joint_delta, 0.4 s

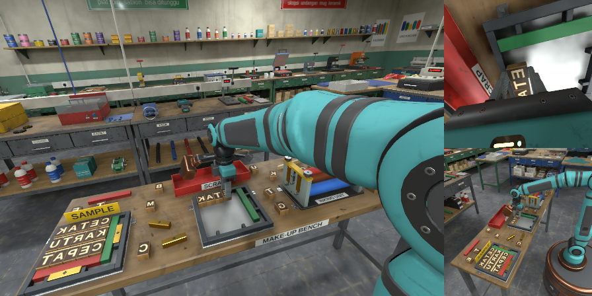R joints 4 -3 113 0 70 -85, 607 -40 44, -1 0 -100, -99 16 1, 41. Camera 71 209 498, 82 -37 -43, -43 -90 -5

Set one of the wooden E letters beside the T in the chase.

R498504502500493502492
